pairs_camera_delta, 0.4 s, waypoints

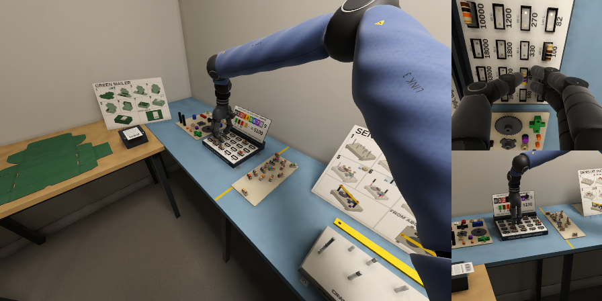R -21 -84 848, -3 80 60, -77 36 -53, 11, tips 0 -17 176, 15 16 178, -15 17 178. Camera 540, 0 -78 -62

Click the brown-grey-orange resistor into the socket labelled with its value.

position x=+41 y=+78 z=-111 rotation rx=-0.1 ry=+1.0 rz=+0.3 grip=+25 thumb thumb_x=+0 thumb_y=-12 thumb_z=+0 index index_x=+0 index_y=+13 index_z=+0 middle middle_x=+0 middle_y=+11 middle_z=+0
